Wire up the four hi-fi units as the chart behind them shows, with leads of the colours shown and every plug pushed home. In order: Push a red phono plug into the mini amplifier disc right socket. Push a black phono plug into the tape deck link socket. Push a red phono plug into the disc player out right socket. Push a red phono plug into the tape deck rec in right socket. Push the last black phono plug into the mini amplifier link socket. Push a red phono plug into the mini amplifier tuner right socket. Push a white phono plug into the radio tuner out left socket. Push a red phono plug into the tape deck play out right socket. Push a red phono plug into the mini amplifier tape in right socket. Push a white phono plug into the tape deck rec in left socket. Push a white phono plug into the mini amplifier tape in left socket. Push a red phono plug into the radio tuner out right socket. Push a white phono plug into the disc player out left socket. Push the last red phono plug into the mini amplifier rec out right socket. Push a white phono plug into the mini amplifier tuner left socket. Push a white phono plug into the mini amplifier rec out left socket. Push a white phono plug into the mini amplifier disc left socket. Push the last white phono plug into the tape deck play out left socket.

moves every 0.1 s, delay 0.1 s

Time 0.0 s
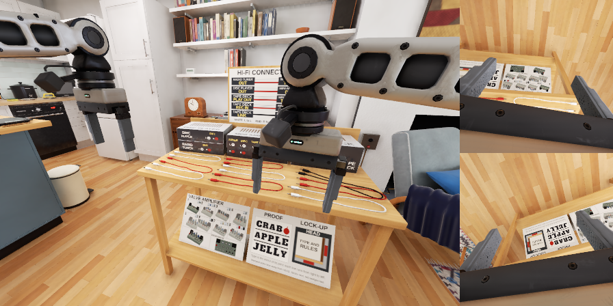C521 R526546315500600500411500545110e577502266 L429532348500600500411500545110e399489284 E526522

hold
B501500503
B502500509
B504500518
B506500528
L499500500 B509500537
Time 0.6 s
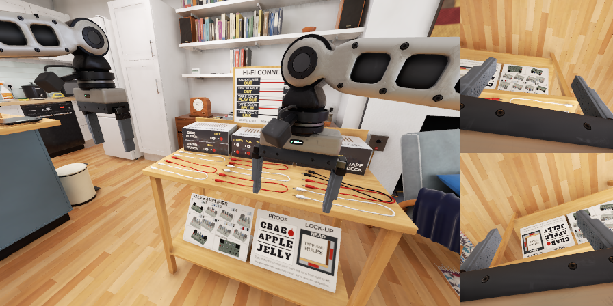C521 R526546315500600500411500545110e578502264 L429532348500600500411499545110e400489285 E526522

R499500500 B511501545
B513501553
B514501560
L499500499 B515501566
B516501571
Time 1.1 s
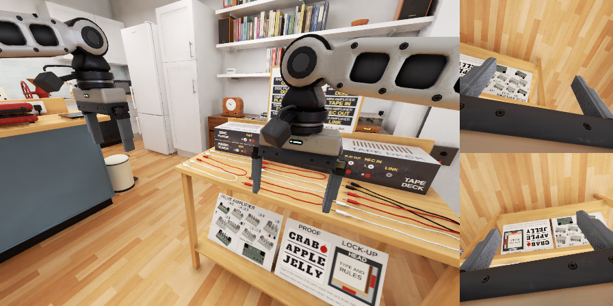C521 R526546315500600500411500545110e578502263 L429532348500600500411500545110e400489285 E526522

R499500501 B517501575
B518501578
B519501580
B519501581
B519502581
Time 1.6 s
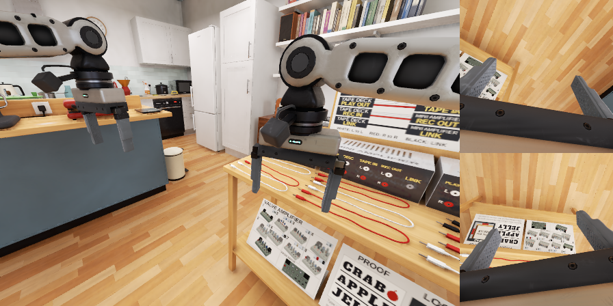C521 R526546315500600500411500545110e578502262 L429532348500600500411500545110e400490285 E526522

B519502580
B518501577
B517501573
B516501569
B515501564
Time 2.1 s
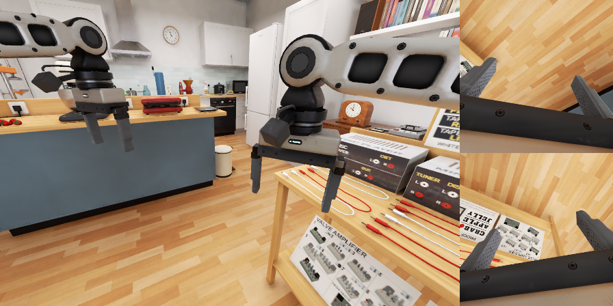C521 R526546315500600500411500545110e578502263 L429532348500600500411500545110e400490285 E526522

B513501558
L501500500 B512500551
B510500543
R501500500 B508500534
R501500499 B506500525
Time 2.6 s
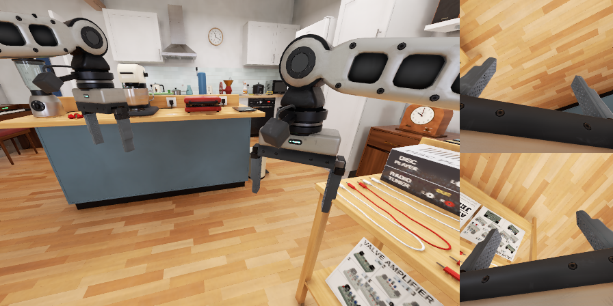C521 R526546315500600500411500545110e577502264 L429532348500600500411500545110e399490284 E526522

B504500516
R501500500 L502500501
L501500501 B502500497
B505500486
B510500476
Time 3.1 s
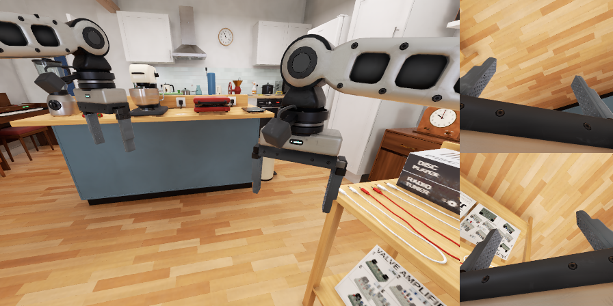C521 R526546315500600500411500545110e577502266 L429532348500600500411500545110e399489283 E526522

R501500500 L501500501 B515500466
B519499457
R501500500 B522499448
L501500500 B525499440
L501500500 B528499434
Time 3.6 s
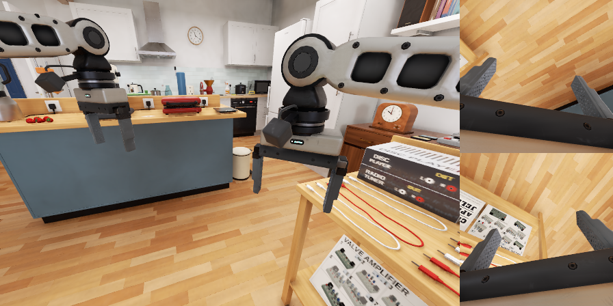C521 R526545315500600500411500545110e576502266 L430532348500600500411500545110e397489281 E526522

R501501500 B530498429
L501500500 B532497425
R501500500 B533497422
B533498420
B533498420
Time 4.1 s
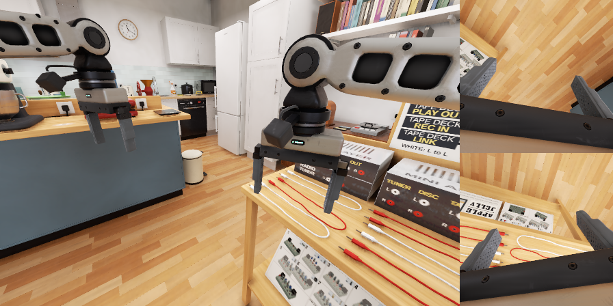C521 R527546315500600500411500545110e576502266 L430532348500600500411500545110e397489279 E526522

B532497422
B531497426
B529498430
B527499435
B524499442
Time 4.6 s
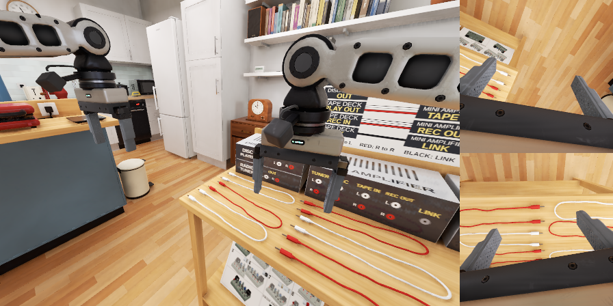C521 R526546315500600500411500545110e576502266 L430532348499600500411500545110e397489280 E526522

B521499450
B518499458
R499500500 B514500468
L499500500 B509500478
L498500499 B504500488
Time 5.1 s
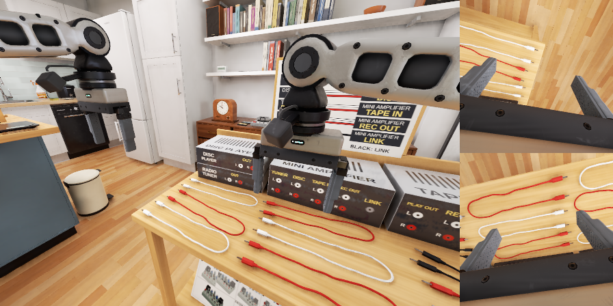C521 R526546315500600500411500545110e577502265 L430532348499600500411499545110e399489283 E526522

R499499500
hold
R499500500
L500500500
hold
hold
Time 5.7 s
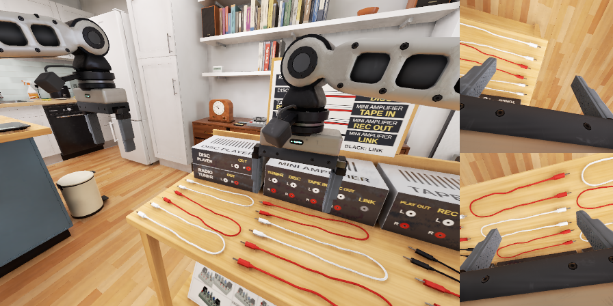C521 R526546315500600500411500545110e577502266 L429532348500600500411500545110e399489284 E526522

E491506
E468522
E437543
E413560
E407563
E424552
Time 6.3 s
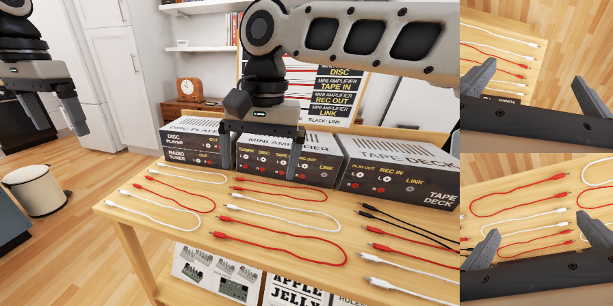C529 R507542320500600500403500525110e568499282 L406529332500600500403500525110e390486263 E514531

hold
hold
hold
hold
hold
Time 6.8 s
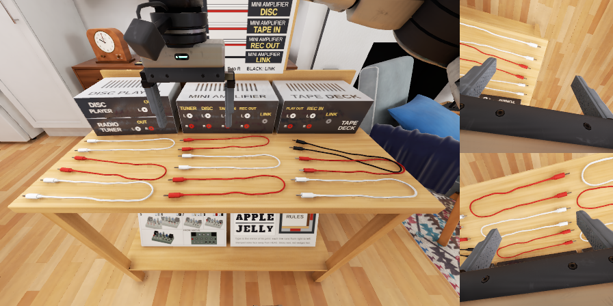C540 R483539321500600500400500499110e552495301 L382525306500600500400500499110e385483235 E499541

hold
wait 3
L499500502501498501500
L499501503503496501500
L499501504504495501500e496505497
L498501505505494502500e495507497
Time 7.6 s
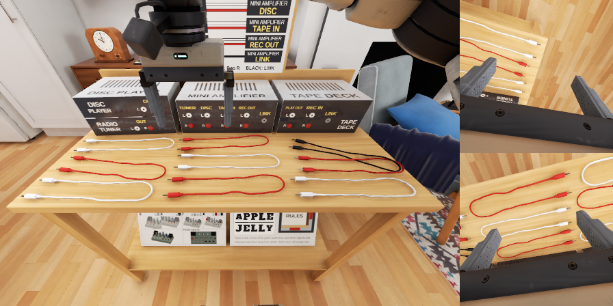C540 R483539321500600500400500499110e551495301 L382525307498600503400499495110e385483235 E499541

L497500507506493503500e495507497
L497500508507491502500e494508496
L497499510509490502500e494509495
L498498512511488502500e493510495
L499497513513487502500e493511494
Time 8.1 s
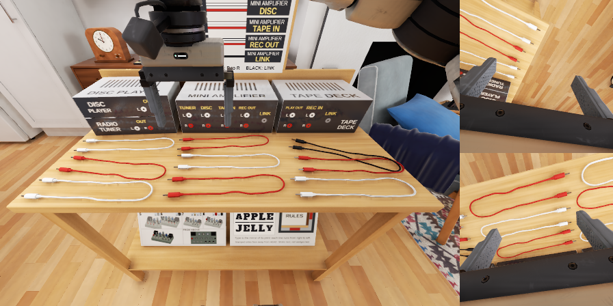C540 R483539321500600500400500499110e551495301 L380525311493598516402496479110e382487233 E499541

L499495515515487501500e492512494
L500492517516486499500e492514495
L501489518518485498500e491516496
L503486519520485497500e491518496
L505483520523485495500e491519496
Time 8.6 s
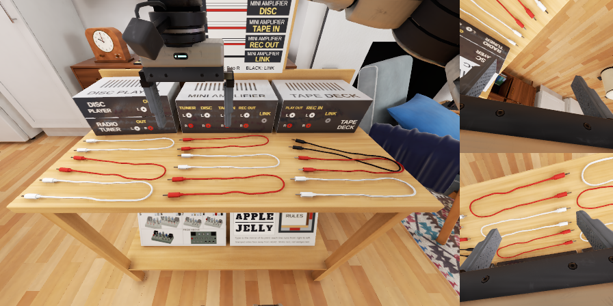C540 R483539321500600500400500499110e551495301 L381521320486590542412508454110e377494230 E499541

L507479520525485493500e492519496
L509473520526486491500e492519498
L512467519529488488500e491523500
L516462520533491486500e490529502
L521463523536499491500e490535506
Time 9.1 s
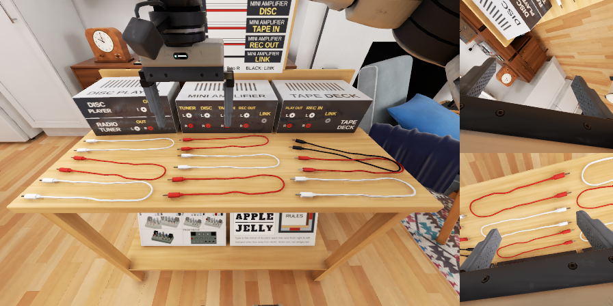C540 R483539321500600500400500499110e551495301 L386506331484562577430548447110e373504229 E499541

L524484528529513507500e491538510
L523511529515521524500e493534513
L520529526505521532500e496525513
L520536522503520534500e497520511
L523535520504521534500
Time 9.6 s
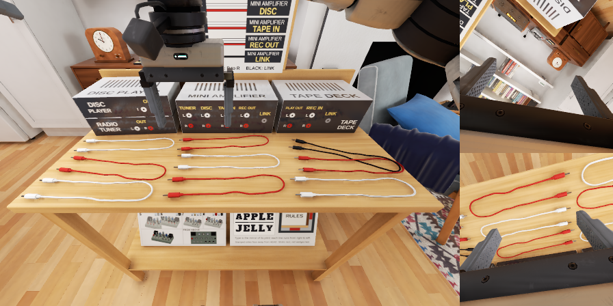C540 R483539321500600500400500499110e551495301 L397507345499530595408537487110e369521234 E499541

L525531518505521535500
L524526516508519537500
Re499500500 L521514516514517540500e501513509
L515501516519514544500e500509508
L510488515523512549500e500506509
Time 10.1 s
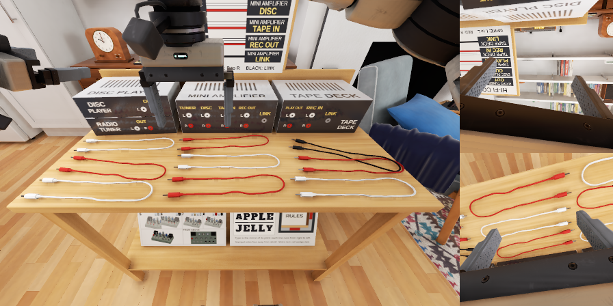C540 R483539321500600500400500499110e551495301 L410519354515518597408466521110e369531239 E499541

L509484513525509552500e501505510
L512482510526508553500e501503510
L517485508526507553500e500501509
L521488505527506554500e501500510
L526492502527506554500e502501511
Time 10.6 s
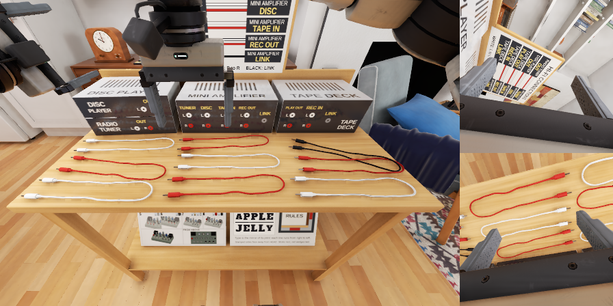C540 R483539321500600500400500499110e551495301 L417511360528490596483402495110e370533244 E499541

L532497500527507553500e501499511
L538500497527510549500
L545503492524515542500
L549508488520519535500
L549512484515521529500
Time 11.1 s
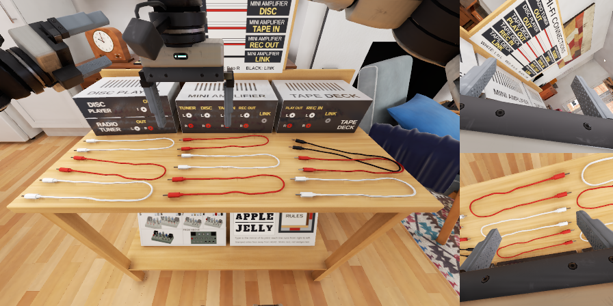C540 R483539321500600500400500499110e551495301 L438511358559484579556438445110e371532251 E499541

L546519481509522526500
L540523480506521525500
L533528482503520524500
L525532484501517524500
L518533485500515524500
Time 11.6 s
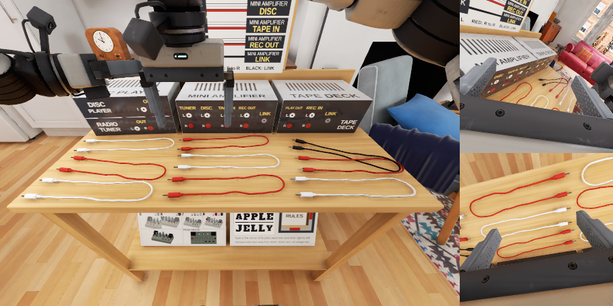C540 R483539321500600500400500499110e551495301 L460523348587511548549474417110e374529260 E499541

L510531487500512523500
L504530490499510522500
L500528493499508520500
L496525495499507519500
L493521496499505517500
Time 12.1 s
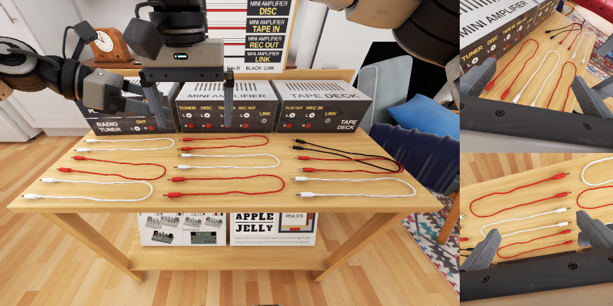C540 R483539321500600500400500499110e551495301 L463540342583546531539492408110e376525266 E499541

L493517497499503514500e503490504
L493514498499502512500
L494510499499502510500
L495507499499501507500
L497504500499501504500
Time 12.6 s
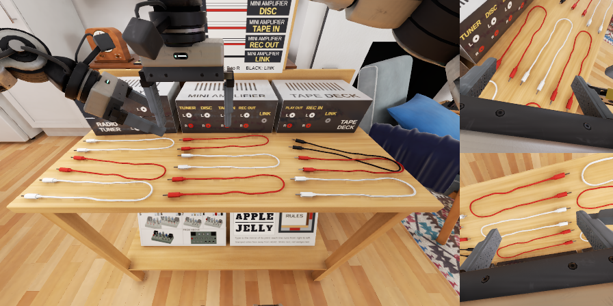C540 R483539321500600500400500499110e551495301 L459548341571565526534499406110e378521269 E499541

hold
hold
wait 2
R500500502501500501500 L500500500
R499501506502499502500
R499501510504497504500
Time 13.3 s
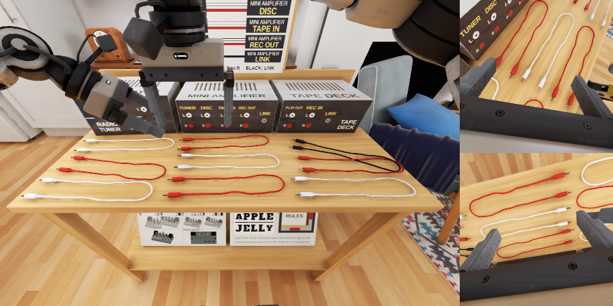C540 R483539321499600501400499499110e552495301 L459548341570567525534500406110e378521269 E499541

R498501515506496505500
R498500520508495507500e510500500
R497500524510493508500e513500500
R498498528513492509500e516501500
R498497532516491510500e518502500
